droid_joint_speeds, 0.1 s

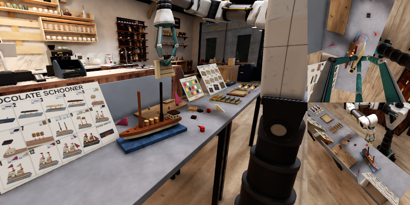R joints 107 26 -87 102 -75 97 90, 425 0 346, 1 -1 -100, -97 23 -1, 2, tips 0 -10 199, 4 4 199, -5 4 199. Torso joints 383. Base. Camera -13 535 386, 66 -69 -30, -73 -68 -3

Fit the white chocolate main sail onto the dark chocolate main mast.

[-0.02, 0.00, -0.01, 0.01, -0.02, -0.02, 0.00, 1.00, 0.000, 0.000, 0.000, 0.000, 0.000, 0.000, 0.000, 0.000, 0.000, 0.000, 0.000, 0.000, 0.00]
